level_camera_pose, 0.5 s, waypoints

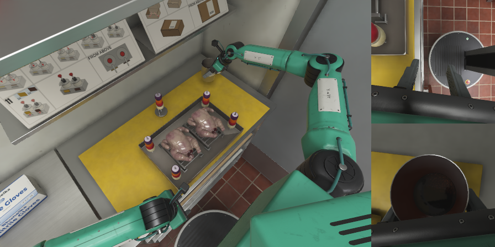R 125 765 806, -50 83 24, 47 2 88, 82. L -12 764 111, 36 90 24, 56 0 -83, 49. Base. Camera 856, 0 86 52, 100 0 0
R531691451450583524547502588082 L497691278536590524556500417049 B500500500

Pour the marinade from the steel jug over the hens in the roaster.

R535673432452587512549516586073
